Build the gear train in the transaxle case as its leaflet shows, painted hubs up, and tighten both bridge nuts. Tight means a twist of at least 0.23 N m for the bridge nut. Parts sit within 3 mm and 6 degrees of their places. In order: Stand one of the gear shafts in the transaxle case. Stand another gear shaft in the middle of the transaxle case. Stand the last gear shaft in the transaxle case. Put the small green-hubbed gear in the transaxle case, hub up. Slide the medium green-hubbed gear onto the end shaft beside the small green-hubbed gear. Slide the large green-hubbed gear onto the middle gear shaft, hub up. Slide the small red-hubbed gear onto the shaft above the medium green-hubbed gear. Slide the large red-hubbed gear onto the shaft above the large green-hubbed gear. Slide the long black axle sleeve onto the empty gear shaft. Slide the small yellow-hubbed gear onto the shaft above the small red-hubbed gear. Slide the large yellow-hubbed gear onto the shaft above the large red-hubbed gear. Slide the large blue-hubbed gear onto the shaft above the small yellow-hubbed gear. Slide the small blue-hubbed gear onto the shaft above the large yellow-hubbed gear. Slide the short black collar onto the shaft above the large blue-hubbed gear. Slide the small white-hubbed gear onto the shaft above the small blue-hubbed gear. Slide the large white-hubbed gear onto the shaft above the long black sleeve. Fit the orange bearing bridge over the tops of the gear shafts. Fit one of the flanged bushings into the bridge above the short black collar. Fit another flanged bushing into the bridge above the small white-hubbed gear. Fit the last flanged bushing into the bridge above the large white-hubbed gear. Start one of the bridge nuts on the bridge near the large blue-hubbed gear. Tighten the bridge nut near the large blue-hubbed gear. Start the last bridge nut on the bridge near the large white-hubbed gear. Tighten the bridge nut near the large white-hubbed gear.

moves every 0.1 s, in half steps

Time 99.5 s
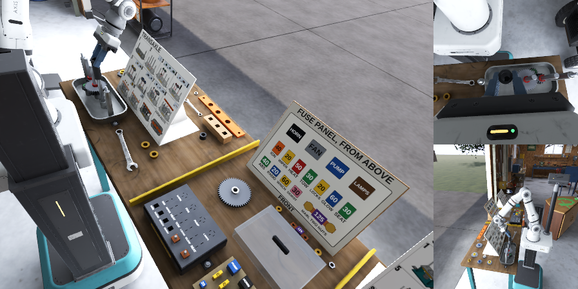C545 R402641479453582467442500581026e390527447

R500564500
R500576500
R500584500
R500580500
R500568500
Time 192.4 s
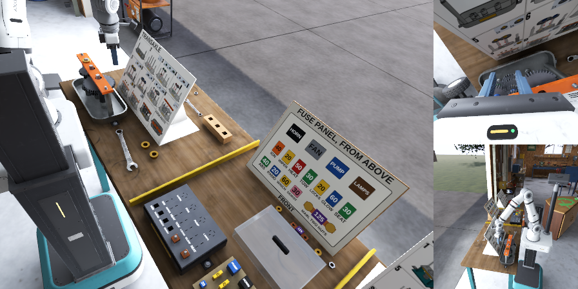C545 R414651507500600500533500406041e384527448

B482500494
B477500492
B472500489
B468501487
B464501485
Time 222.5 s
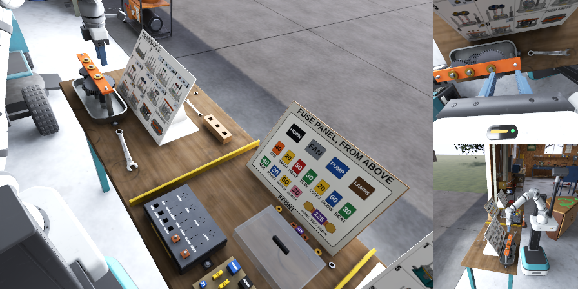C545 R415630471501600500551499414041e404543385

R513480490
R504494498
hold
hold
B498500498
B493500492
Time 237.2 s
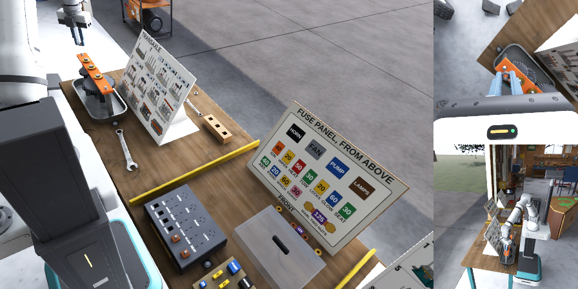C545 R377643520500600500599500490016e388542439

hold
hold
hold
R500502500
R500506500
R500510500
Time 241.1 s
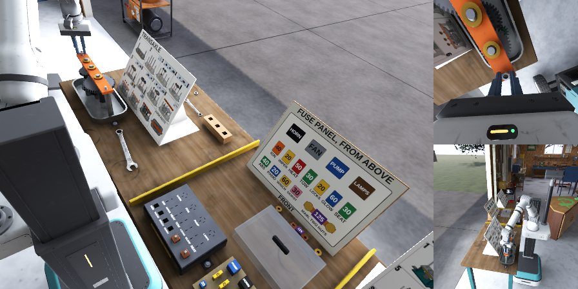C545 R376652520500600500401500486016e387545442

R500500500498618500500
R500500500500620500500
R500500500500620500500
R500500500500618500500
R500500500500618500500
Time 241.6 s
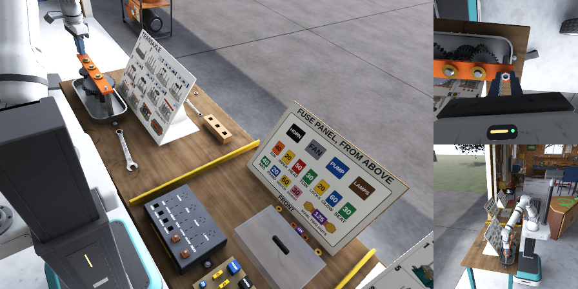C545 R376652520499600500437500578016e387545442

R500500500500620498500
R500500500498620498500
R500500500498620500500
R500500500500618500500
R500500500500618500500
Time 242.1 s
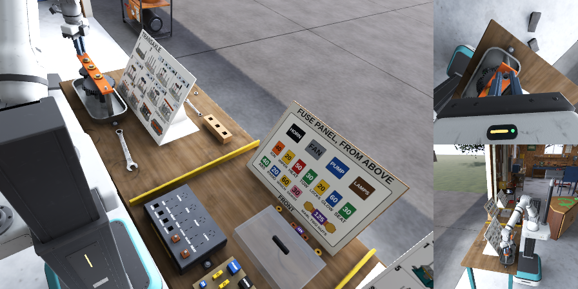C545 R376652520500600500535500593016e387545442

R500500500500620500500
R500500500498620498500
R500500500498612498500
R500500500500572500500
R500500500500530500500
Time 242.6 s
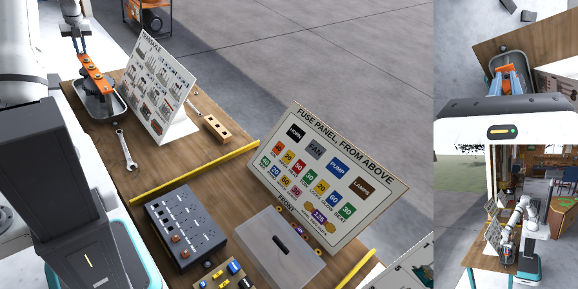C545 R376652520500600500593500536016e387545442

hold
hold
R500500500500500500511
hold
hold
hold
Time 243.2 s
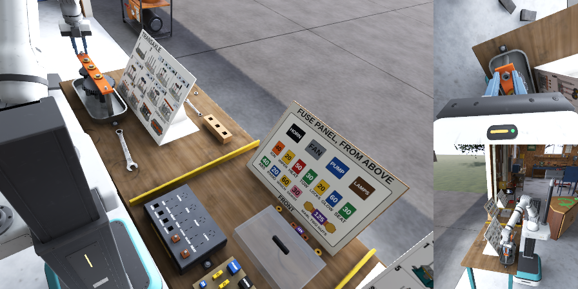C545 R376652520500600500594500535027e387545442

R502498500500494500500
R502498500500456500500
R500498500500414500500
R500500498500390502500
R500500498500386502500
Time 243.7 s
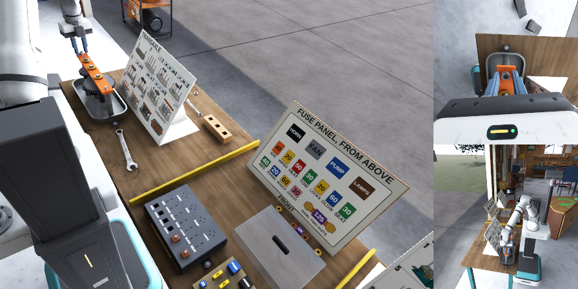C545 R376652520500600500566500575027e387545442

R502500500502384502500
R500500500502384500500
R500500500500384500500
R500500500500384500500
R500500500500386502500
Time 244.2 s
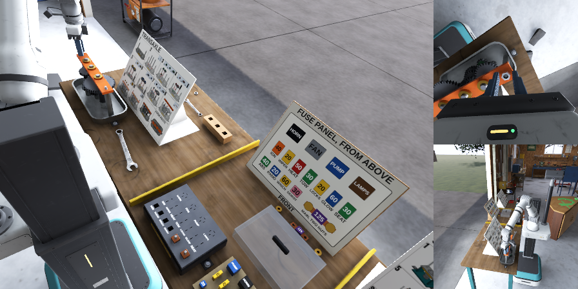C545 R376652520500600500472500596027e387545442

R500500498500386502500
R500498498500384500500
R502500500502384500500
R500500500502384500500
R500500500500386500500
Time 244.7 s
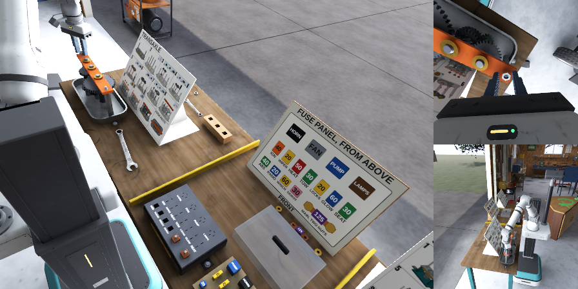C545 R376652520500600500404500528027e387544442

R500498500500386500500
R500500500500384502500
R502500500500384502500
R502500498500384500500
R500500500500386500500
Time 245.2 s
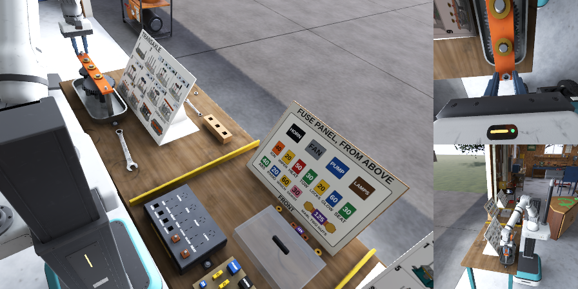C545 R376652520500600499425499433027e387545442

R500498500502386500500
R500498500502386502500
R500498500500384500500
R500500500500384500500
R500502500500384500500
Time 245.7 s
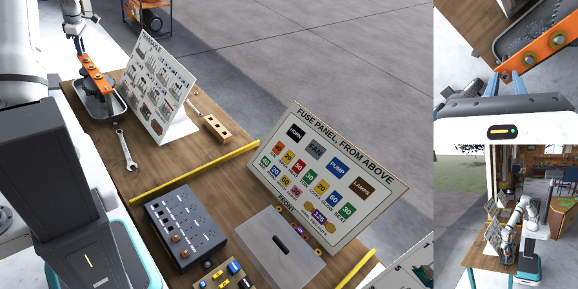C545 R376652520500600499516499401027e387545442

R502500498502386502500
R502498498502392502486
R500498500500430500500
R500500500500478500500
R500502500500540500500
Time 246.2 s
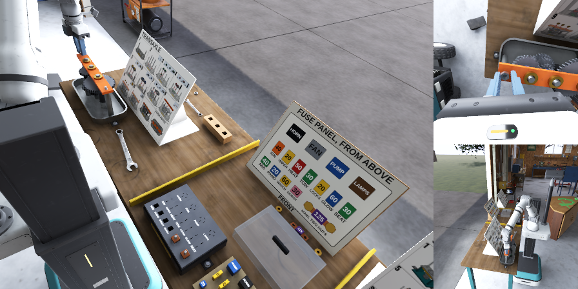C545 R376652520500600500576500435017e387544442

R502500498500586500500
R502500498498612500500
R502500498498618498496
R502500498498618498500
R502500498498616498500
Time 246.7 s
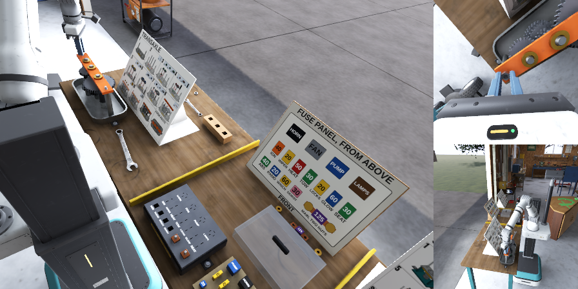C545 R376652520500600500498500400017e387544442

R502500498498614500500
R502500498498614500500
R502500498498616500500
R502500498498616498500
R502500498498616498500
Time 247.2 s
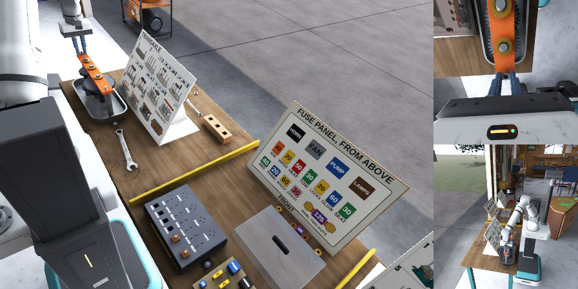C545 R376652520500600500415500448017e387545442

R502500498498614498500
R502500498498614500500
R502500498498616500500
R502500498500616500500
R502500498500616498500
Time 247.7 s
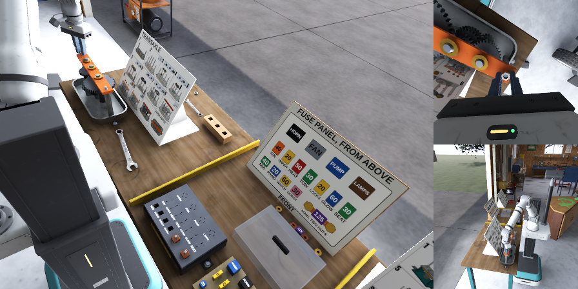C545 R376652520499600500410499544016e387544442

R502500498498614498500
R504500498498614500500
R504500498498616500500
R504500498498616498500
R504500498498616498500
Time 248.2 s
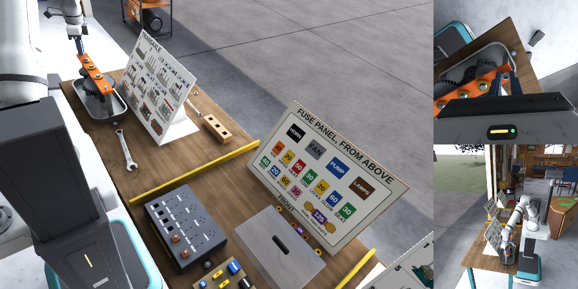C545 R376652520499600500490500599017e387544442

R504500498498614498500
R504500498498614498500
R504500498498616498500
R504500498498616498500
R504500498500608498510
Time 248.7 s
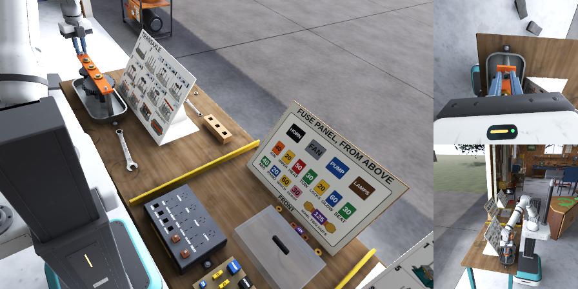C545 R376653520499600500579501562017e387544442

R504500498500570498500
hold
hold
R498500500500500500500
R498500500
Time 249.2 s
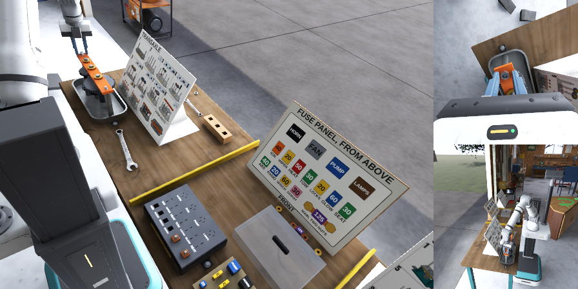C545 R376653520500600500594500535027e387544442

hold
hold
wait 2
R500500500500456500500
R500500500500410500500
R500500500500386500500
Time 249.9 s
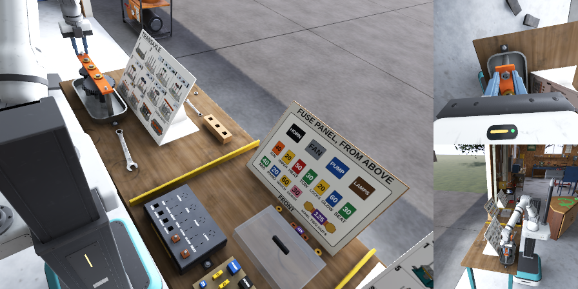C545 R376653520500600500580500560027e387544442

R500500500500386502500
R500500500500384502500
R502498500500384500500
R500498498502384500500
R500500498500386502500
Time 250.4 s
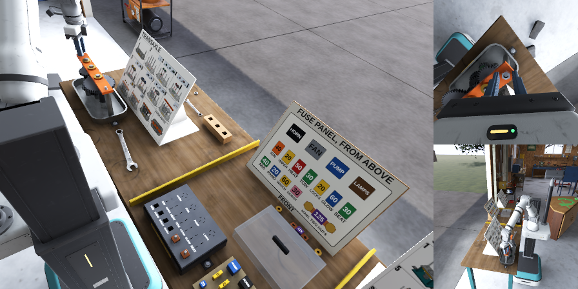C545 R376653520500600500492500600027e387544442

R500500500500386502500
R502500502500384500500
R500500500502384500500
R500500498500384500500
R500498498500386500500
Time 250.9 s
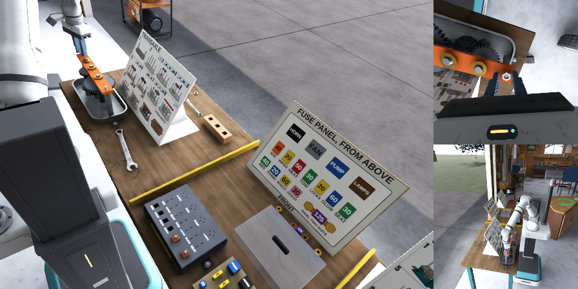C545 R376653519500600500411500546027e387545442

R500500500500386500500
R500500500500384502500
R500500500500384502500
R500498500500384502500
R500498500502386500500
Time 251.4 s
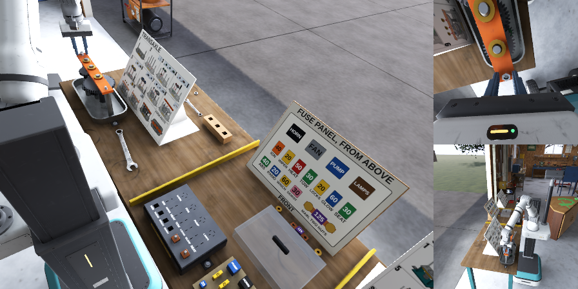C545 R376653519500600499414499450027e387545442

R500500500502386500500
R500500500502384500500
R500500500500384500500
R500500500500384500500
R502500500500386502500
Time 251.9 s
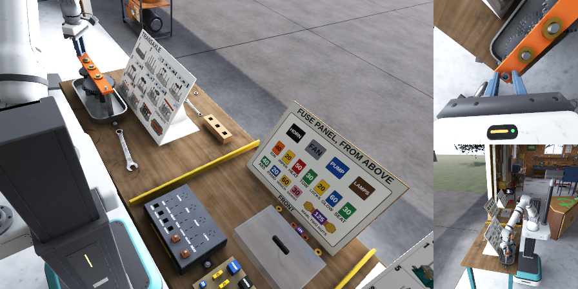C545 R376653520500600499496499400027e387545442

R502500500500386502500
R502498500500386502500
R500498500502392500487
R498500500502428500500
R500500498500478500500
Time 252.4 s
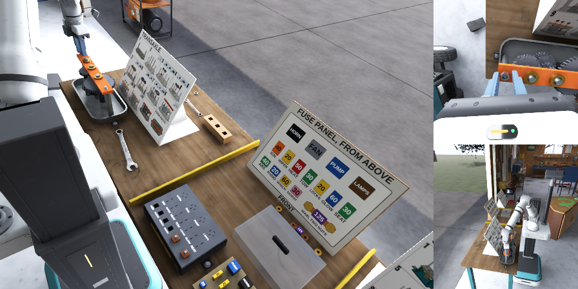C545 R376653520500600500576500435026e387545442

R500500498500540500500
R502500498498586500500
R502500498498612500500
R502500498498618498496
R502500498498618498500
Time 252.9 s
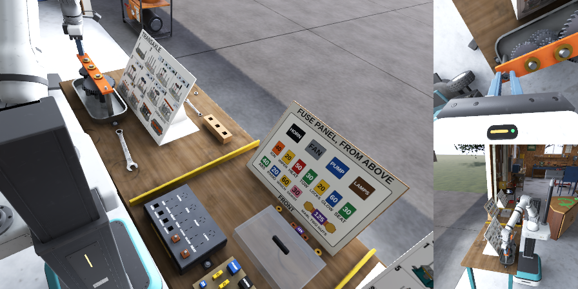C545 R376653520500600500519500402017e387545442

R502500498498616498500
R502500498498614500500
R502500498498614498500
R502500498498616498500
R502500498498616498500
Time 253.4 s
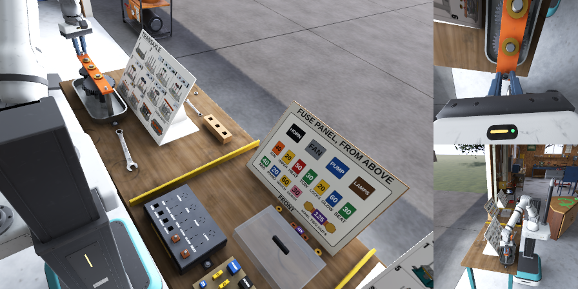C545 R376653520500600499427500432017e387545442

R502500498500616500500
R502500498500614500500
R502500498498614500500
R502500498498616498500
R502500498498616498500
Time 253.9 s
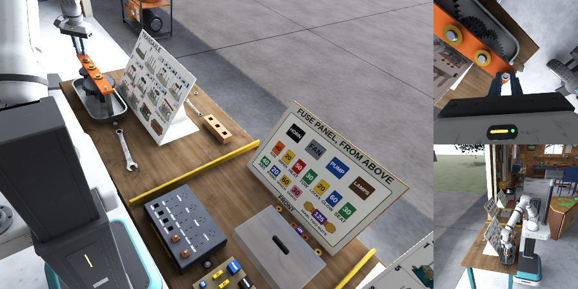C545 R376653520499600500403499525017e387545442

R502500498498614498500
R502500498498614500500
R502500498498616500500
R502500498500616498500
R504500498498616498500
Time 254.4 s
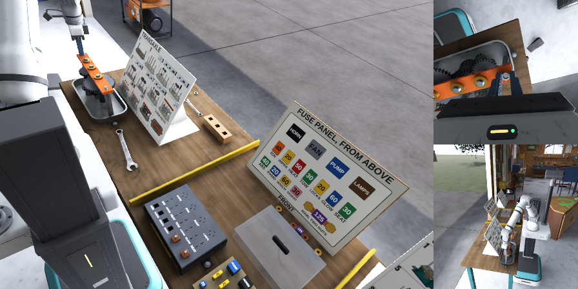C545 R376653520499600500470500595017e387545442

R504500498498614498500
R504500498498616500500
R504500498500616498500
R504500498498616498500
R504500498498614498500
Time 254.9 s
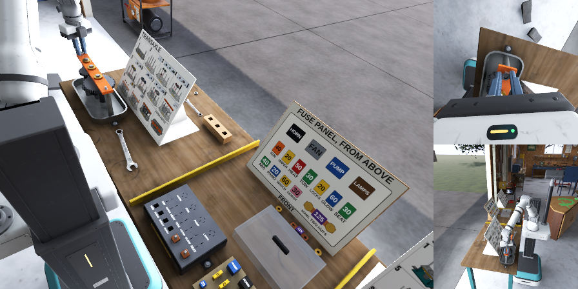C545 R376653520499600500565500576017e387545442

R504500498498608498510
R504500498500570498500
hold
R500498500500504500500
R498500500
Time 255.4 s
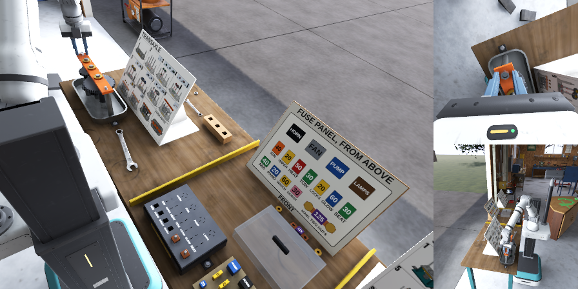C545 R376653519500600500594500535027e387545442

hold
hold
hold
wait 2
R500500500500456500500
R500500500500410500500
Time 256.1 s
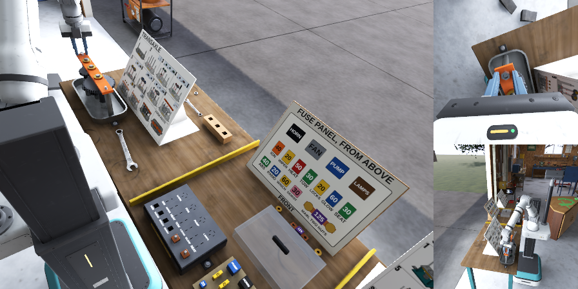C545 R376653520500600500590500544027e387545442

R500500500500386500500
R500498500500386502500
R500498500500386502500
R502498500502384502500
R500500498502384500500
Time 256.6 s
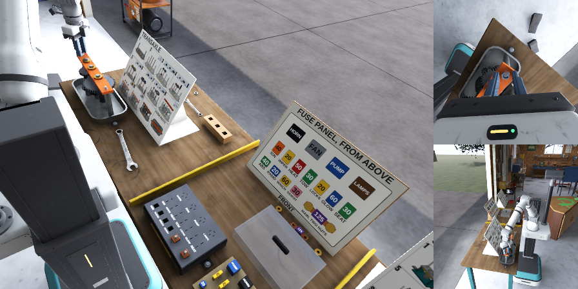C545 R376653520499600500522500598027e387545442

R500500498500384500500
R500500500500384500500
R500500500500386502500
R500500500500386502500
R500500500500384500500
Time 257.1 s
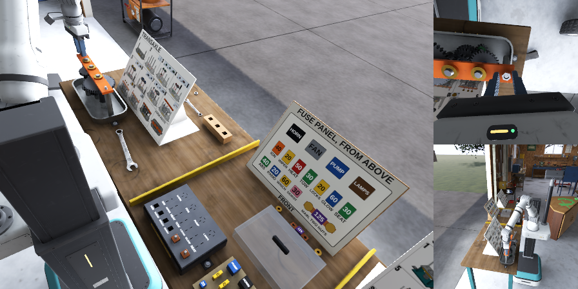C545 R376653519499600500422500563027e387545442

R502500500500384500500
R500500500500384500500
R500498500502386502500
R500498500502386502500
R502498500500386500500
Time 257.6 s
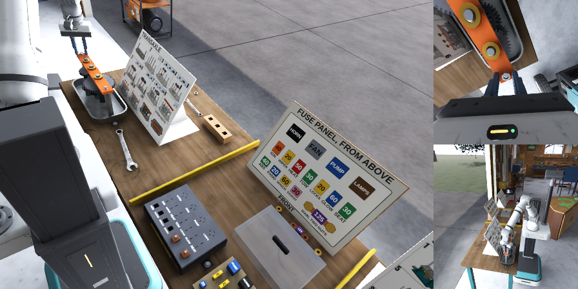C545 R376653520499600500405499468027e387545442

R502500498500384500500
R500500500500384500500
R500500500502384502500
R500500500502384500500
R500500500500386500500
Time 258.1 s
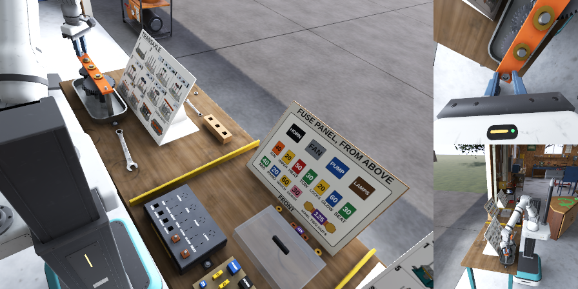C545 R376653520500600500477500403027e387545442

R500500500500386500500
R500500500500386502500
R500498500502384502500
R500498500502392500487
R500500500500430500500
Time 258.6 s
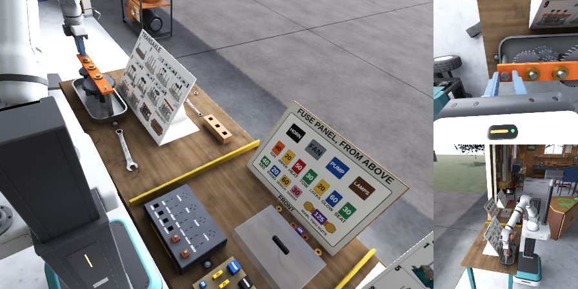C545 R376653520500600500568500427027e387545442

R500500498500478500500
R500500500500540500500
R502500496500586500500
R502500498498612500500
R502500498498618500496
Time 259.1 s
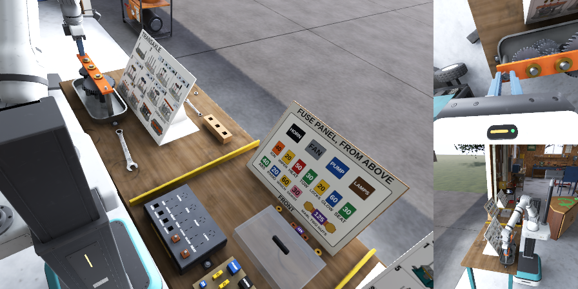C545 R376653520500600500539500408017e387545442

R502500498498618498500
R502500498498616498500
R502500498498616498500
R502500498498616500500
R502500498498614500500
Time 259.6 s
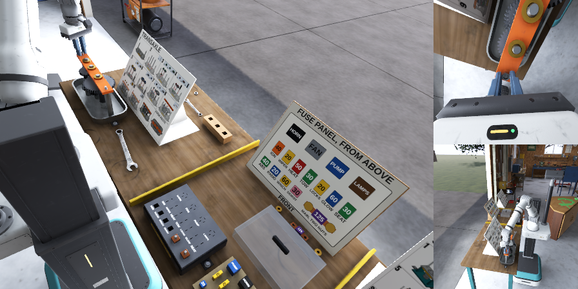C545 R376653520500600500442500419017e387545442

R502500498498614498500
R502500498498616498500
R502500498498616498500
R502500498500616500500
R502500500500614500500
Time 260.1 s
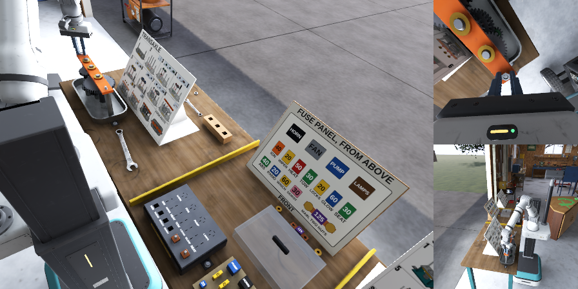C545 R376653520499600500400500506016e387545442

R502500500498614498500
R502500500498616498500
R502500500498616498500
R504500500500616500500
R504500498500614500500
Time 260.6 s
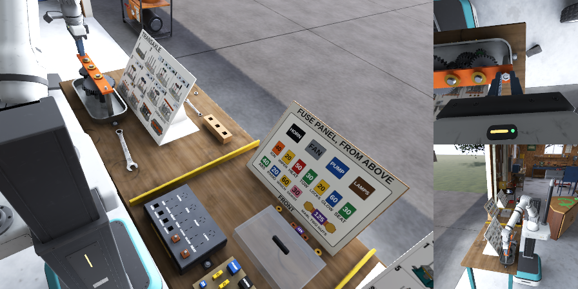C545 R376653520499600500451500587016e387545443

R504500498500614498500
R504500498498616498500
R504500498498616498500
R504500498498616498500
R504500498498614498500
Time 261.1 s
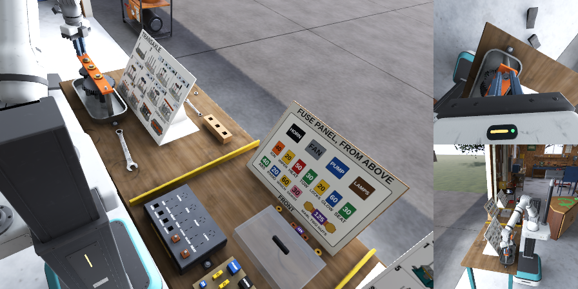C545 R376653520499600500548500588017e387545442

R504500498498614498500
R504500498498608498510
R504500498500572498500
hold
R500498500500504500500
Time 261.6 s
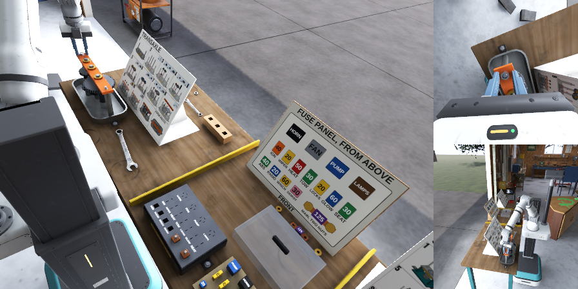C545 R376653520500600500594500535027e387545442

R498500500
hold
hold
hold
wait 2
R500500500500456500500
